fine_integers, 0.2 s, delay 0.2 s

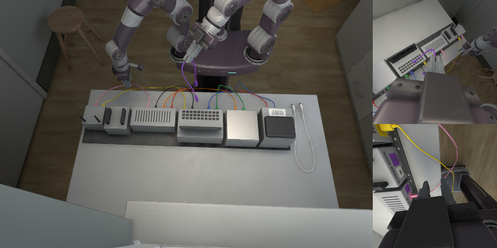R 247 -437 117, 0 -1 -100, -100 -8 0, 30. L 313 -141 386, 44 -55 -71, -71 -70 10, 3. Base. Camera 914 -105 1139, -41 -4 -91, -5 100 -2
24652,-43694,11744,23117,-21259,118,3028,31335,-14081,38571,24225,-9571,9247,262,0,0,0

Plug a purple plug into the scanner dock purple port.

24659,-43713,11725,23114,-21258,109,3028,28822,-17151,35601,24067,-10960,8108,24,24,2,-4
